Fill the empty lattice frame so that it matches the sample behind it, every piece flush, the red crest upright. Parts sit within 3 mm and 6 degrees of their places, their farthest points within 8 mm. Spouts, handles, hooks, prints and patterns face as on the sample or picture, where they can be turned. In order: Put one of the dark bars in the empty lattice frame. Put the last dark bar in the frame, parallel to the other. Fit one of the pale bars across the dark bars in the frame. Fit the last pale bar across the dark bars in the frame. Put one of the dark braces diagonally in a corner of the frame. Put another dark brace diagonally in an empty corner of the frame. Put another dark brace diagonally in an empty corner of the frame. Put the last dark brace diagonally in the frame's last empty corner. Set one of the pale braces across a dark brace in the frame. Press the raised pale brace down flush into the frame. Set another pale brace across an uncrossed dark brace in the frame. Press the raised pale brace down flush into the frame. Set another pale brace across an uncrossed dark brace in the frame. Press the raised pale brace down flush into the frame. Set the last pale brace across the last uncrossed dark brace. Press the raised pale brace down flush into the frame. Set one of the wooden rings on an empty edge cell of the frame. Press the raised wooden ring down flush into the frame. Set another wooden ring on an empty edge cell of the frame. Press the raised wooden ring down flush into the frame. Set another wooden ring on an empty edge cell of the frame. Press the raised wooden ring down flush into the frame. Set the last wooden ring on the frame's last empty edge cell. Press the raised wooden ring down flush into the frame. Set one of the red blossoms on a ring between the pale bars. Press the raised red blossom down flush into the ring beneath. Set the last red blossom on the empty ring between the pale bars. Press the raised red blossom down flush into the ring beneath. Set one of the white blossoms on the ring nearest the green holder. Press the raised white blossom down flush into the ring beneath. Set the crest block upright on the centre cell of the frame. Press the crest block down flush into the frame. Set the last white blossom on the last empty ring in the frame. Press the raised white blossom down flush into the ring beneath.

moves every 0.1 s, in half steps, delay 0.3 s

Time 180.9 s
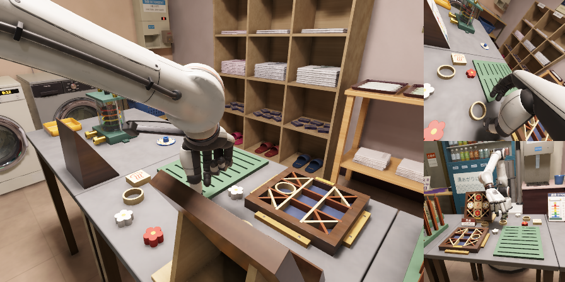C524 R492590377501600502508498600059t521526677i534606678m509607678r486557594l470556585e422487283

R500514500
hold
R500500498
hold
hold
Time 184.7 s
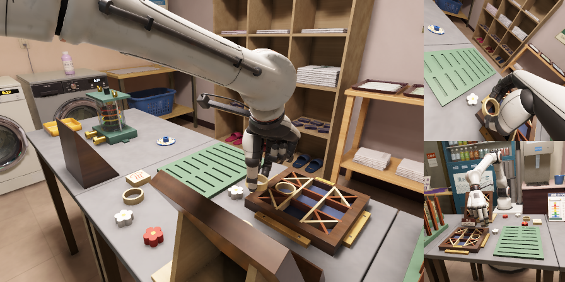C524 R534586387494600499546504589047t521532676i534601678m509601678r486561579l469560572e448496299

R598498523502524500500
R589502519502522500500
R570510516501518498500
R548516511501512498500
R524520504
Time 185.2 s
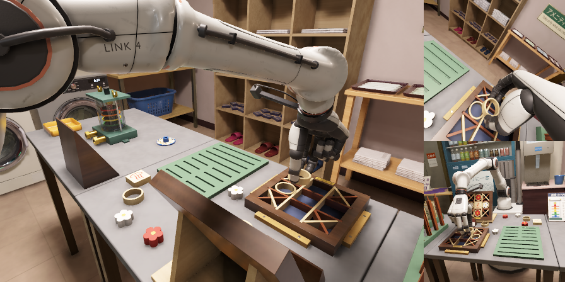C524 R560586393491600500564506577047t521533676i534601678m509601678r486561579l469560572e463507308

R506522501
R500514500
R498504500
hold
hold
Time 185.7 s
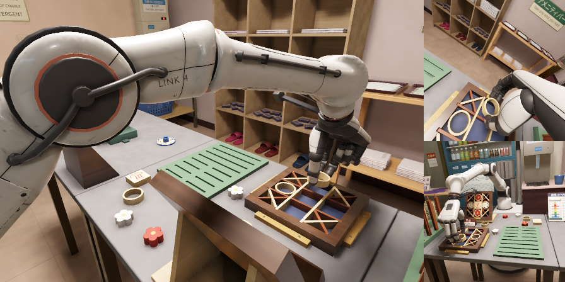C524 R571591395491600501571506571047t521533676i534601678m509601678r486561579l469560572e471515312

hold
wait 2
R499500496500502498500
R499504494497500497500
R499504496
R500504498500500498500
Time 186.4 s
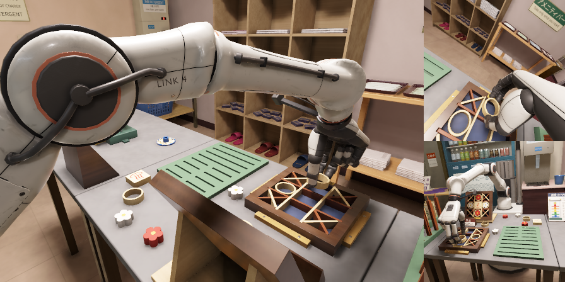C524 R571592396492600501571505571047t521533676i534601678m509601678r486561579l469560572e470515312

R500504498
R498504499t500509498m500494498
R500502500
R502500500501500496500
R501500498500500492500
